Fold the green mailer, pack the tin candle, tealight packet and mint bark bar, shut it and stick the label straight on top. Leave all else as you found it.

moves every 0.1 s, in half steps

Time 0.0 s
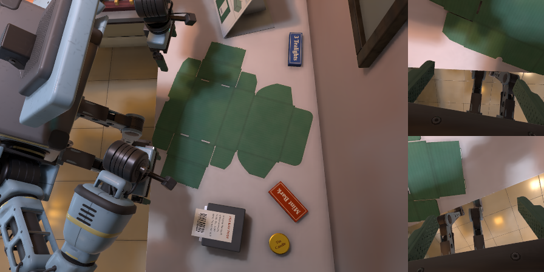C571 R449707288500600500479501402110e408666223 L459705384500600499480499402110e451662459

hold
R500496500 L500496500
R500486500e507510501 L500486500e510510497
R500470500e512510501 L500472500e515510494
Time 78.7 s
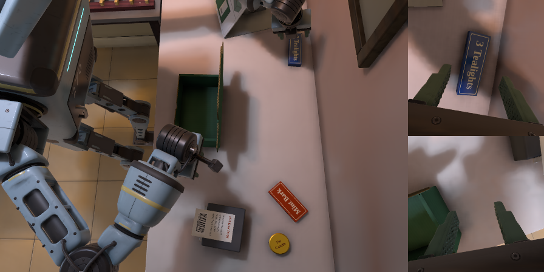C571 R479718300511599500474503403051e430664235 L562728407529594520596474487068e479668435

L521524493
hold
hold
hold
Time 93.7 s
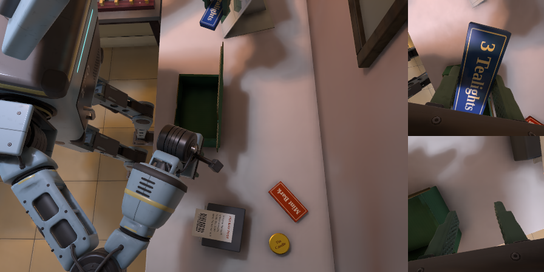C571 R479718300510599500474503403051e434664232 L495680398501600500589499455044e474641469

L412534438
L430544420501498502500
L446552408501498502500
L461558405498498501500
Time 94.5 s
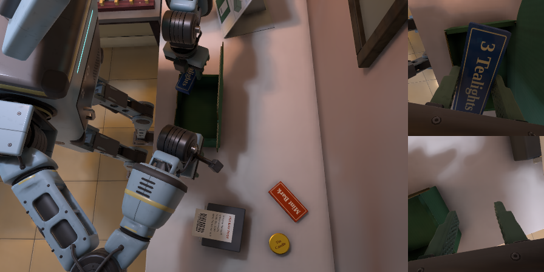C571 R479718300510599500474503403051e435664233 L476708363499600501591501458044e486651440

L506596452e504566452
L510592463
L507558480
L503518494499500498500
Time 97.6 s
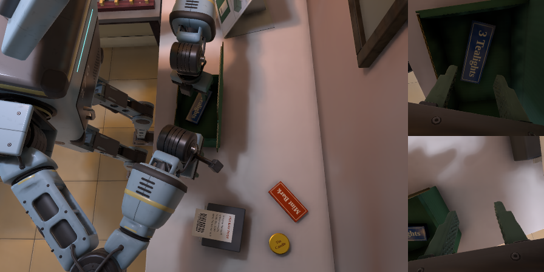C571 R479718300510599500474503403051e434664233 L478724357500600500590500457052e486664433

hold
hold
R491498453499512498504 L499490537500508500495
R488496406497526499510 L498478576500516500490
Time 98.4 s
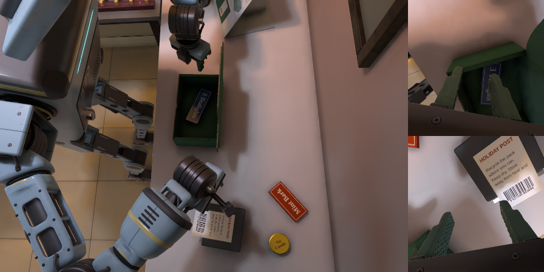C571 R493715276511599494445501416068e427662227 L477718382500600500580499440034e481659456

R613498478497526499500 L503492594503524501500e457488589
R613504487496524497504 L502496592500526500496e450490588
R613512494496522497500 L504500593500526500500e443490588
R613522499496522497503 L503500587503524501500
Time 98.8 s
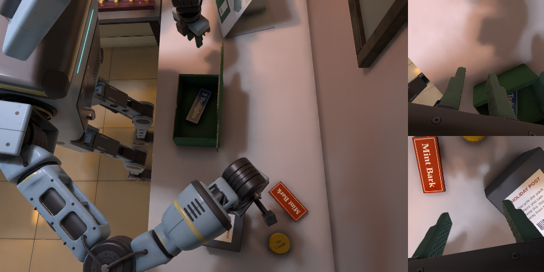C571 R518717273510599491431500428075e442663238 L478717403500600500567499426030e470657476

R608530503496522497500e574506578 L503500553503514501500
R599540506497520499500e569508586
R584544505498512496500 L502500499500500500500
R569548506498506496500
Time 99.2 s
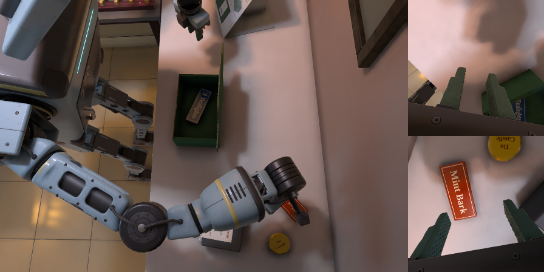C571 R538725274509599488422500437075e457665256 L478717407500600500564500423030e465656482

R560548506499504498500
R540532508
hold
R504502503
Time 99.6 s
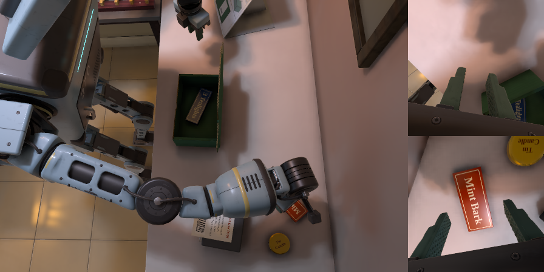C571 R545731275509599488421500438075e463668269 L478717407500600500564500423030e465656482

hold
R500504500500500500489
R503536501
R506576503
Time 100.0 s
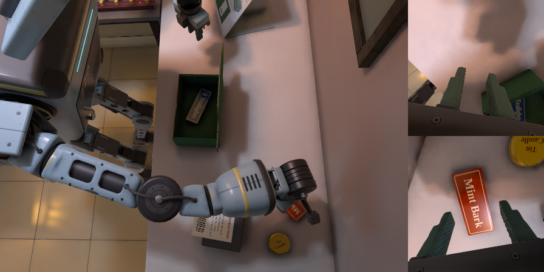C571 R545736275509599488421500438064e464669270 L478717407500600500564500423030e465656482

R505584504
R501564502 L500500500
R500536500
R500514500
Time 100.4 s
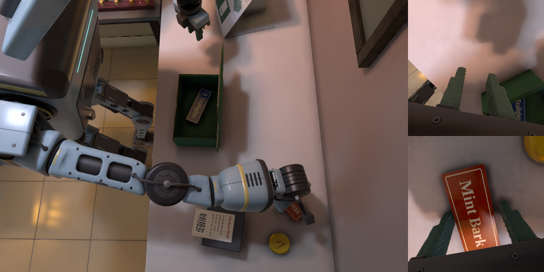C571 R545748275509599488421500438064e465676279 L478717407500600500564500423030e465656482

hold
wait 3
R500498500
hold
hold
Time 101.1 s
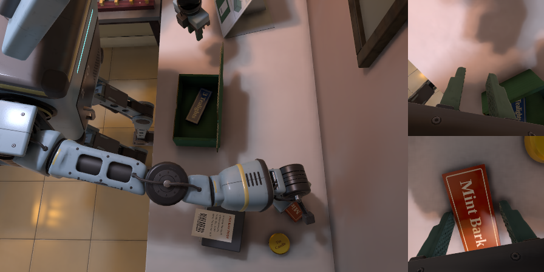C571 R545748275510599488421500438064e465676279 L478717407500600500564500423030e465656482

hold
R500500500500502500497
R500500500500502500496
hold
R500500500498500501497
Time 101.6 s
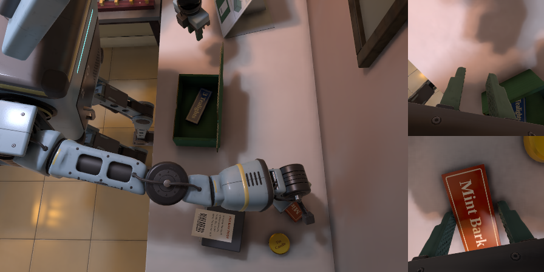C571 R545748275509599488421500439060e465676279 L478717407500600500564500423030e465656482

hold
R500500500500498500497
hold
R500500500500500500497
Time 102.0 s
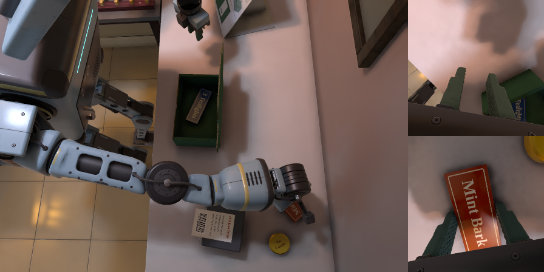C571 R545748275509599488421500438054e465676280 L478717407500600500564500423030e465656482

R500500500
hold
hold
hold
R499464503500498500500
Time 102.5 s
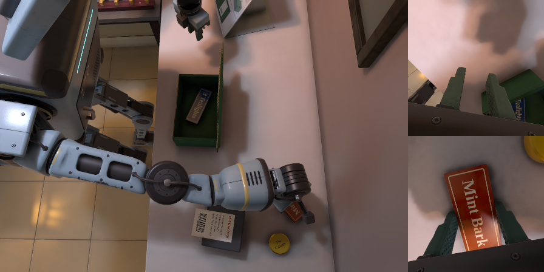C571 R545748275509599488421500439052e465676280 L478717407500600500564500423030e465656482

R495428507500496500500
R483414516499488498500e481460422
R469418528500480500500e478460425
R461414537501474502500e477462435
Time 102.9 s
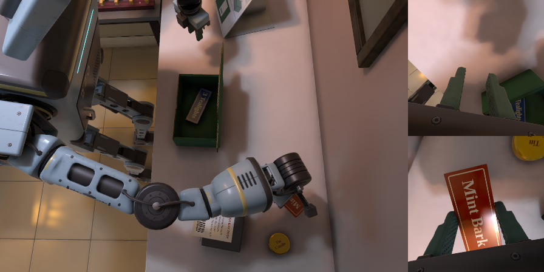C571 R542731279511599488427500432052e461668264 L478717407500600500564500423030e465656482

R459408542503468501500e478462446
R453406543503466501500e477460453
R448404542501464502500
R442408540501460502500
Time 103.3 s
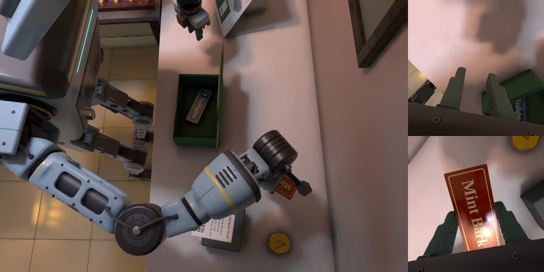C571 R531711288513599491447500415052e456660254 L478717407500600500564500423030e465656482

R435412539501456502500
R429416536501454502500
R422422533501452502500e471466463
R414430530501448502500e469468464
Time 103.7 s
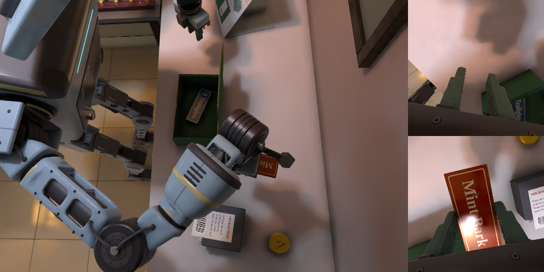C571 R515693296515599496479500402052e451653245 L478717407500600500564500423030e465656482

R409436533501442502500e469474467
R404448536501438502500
R399466540501434502500
R398490548501430502500
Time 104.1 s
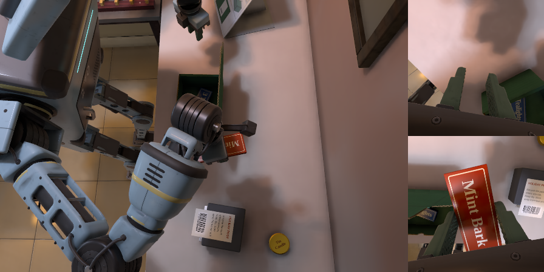C571 R494682303516599503525499403052e444649239 L478717407500600500564500423030e465656482

R401510557501430502500
R419528573501434502500
R442542586501438502500e532518530
R465554596501446502500e549522549
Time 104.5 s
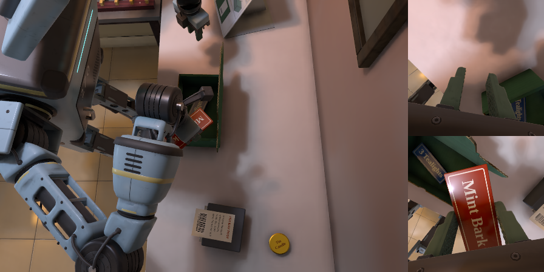C571 R476687318512599510568499427052e446652241 L478717407500600500564500423030e465656482

R485558599501456502500
R495564596501464502500
R502564592503470501500
R507570585500478500500
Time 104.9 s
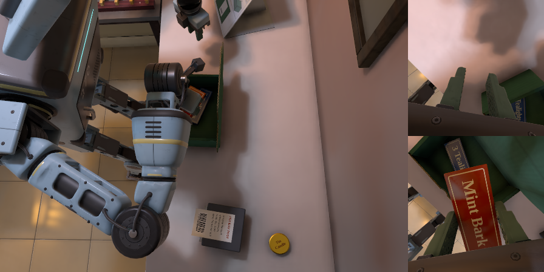C571 R474701339507599513587500450052e458660256 L478717407500600500564500423030e465656482

R513576575500484500500
R515582567502490499500
R520586558502496499500e514542551
R516564539
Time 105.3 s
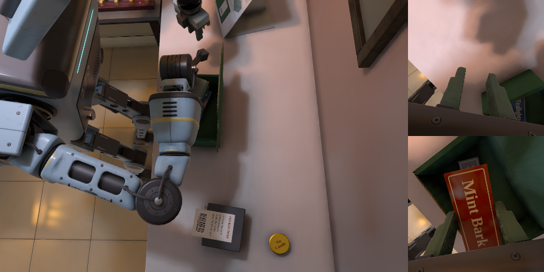C571 R477719354506599514591500458052e463669270 L478717407500600500564500423030e465656482

R509528516
hold
hold
hold
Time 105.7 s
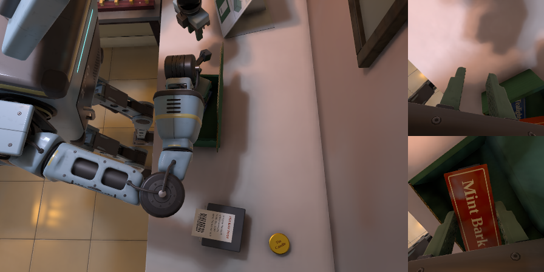C571 R478723356507599514590500457052e464671272 L478717407500600500564500423030e465656482

R500504500
R497534504
R497564506
R496574505
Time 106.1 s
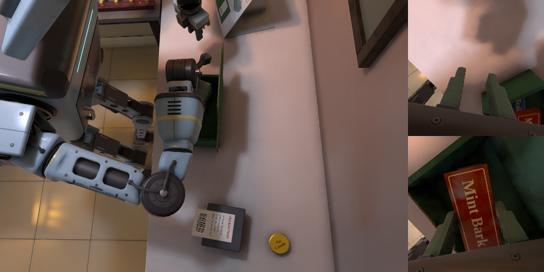C571 R478730357507599514590500457052e463675272 L478717407500600500564500423030e465656482

R498568501
R498552501
R500534500
R500516500
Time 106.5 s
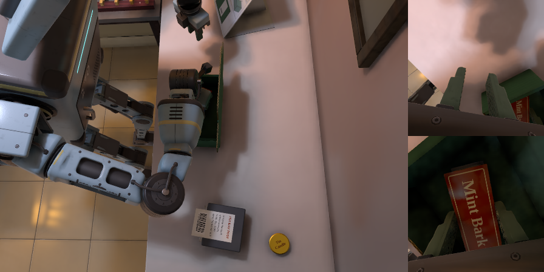C571 R478742357507599514590500457052e461682273 L478717407500600500564500423030e465656482

hold
hold
R500500500500500500508
hold
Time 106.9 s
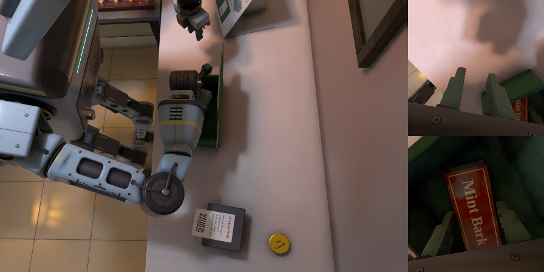C571 R478743357507599514590500457060e461682273 L478717407500600500564500423030e465656482

hold
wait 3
R500496500
R500472500
R500442500e512466498
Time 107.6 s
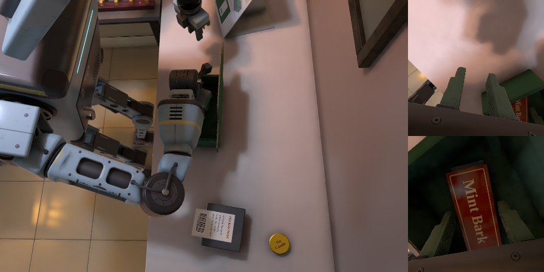C571 R478740357507599514590500457060e461681273 L478717407500600500564500423030e465656482

R500418500e516452496
R502412499
R500442500
R500482500
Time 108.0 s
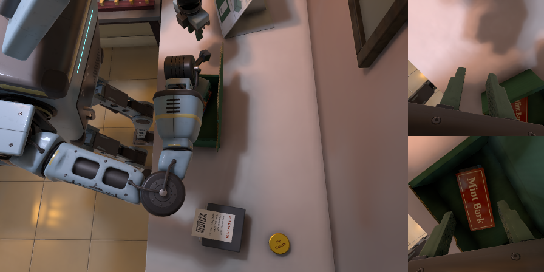C571 R478724357507599514590500457060e464672272 L478717407500600500564500423030e465656482

hold
hold
hold
hold
R485496451500520500500
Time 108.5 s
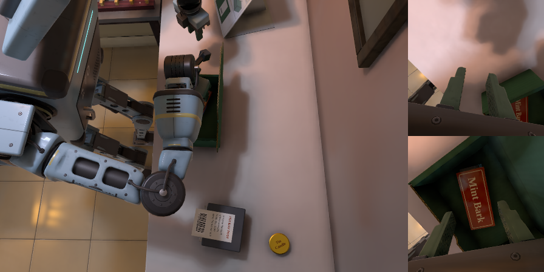C571 R477724356507599514590500456060e464672272 L478717407500600500564500423030e465656482

R470492402499540498504
R468488381500548496500
R472484381500550496500e435486396
R482478382501554497500e429478402
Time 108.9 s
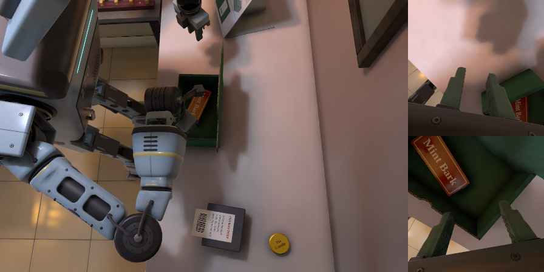C571 R471721330514598510567498426064e452671251 L478717407500600500564500423030e465656482

R493474381499560498504e424474409
R502472381499564498500e422474422
R515468383498568496503e423470432
R530468386498570496500
